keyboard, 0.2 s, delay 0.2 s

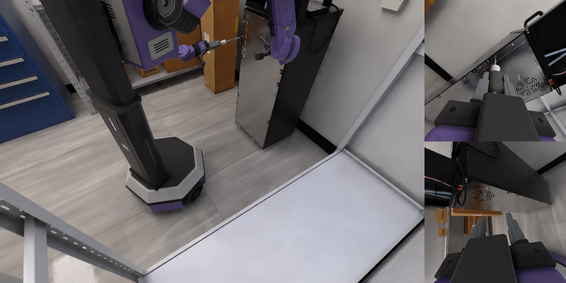R 279 416 844, 23 50 83, 39 74 -55, 47. L 9 544 1230, 86 0 51, 37 -68 -63, 29. Base. Camera 1312, -2 76 65, 100 3 0

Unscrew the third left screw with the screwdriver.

L> a14 s9 i5 j3 x10
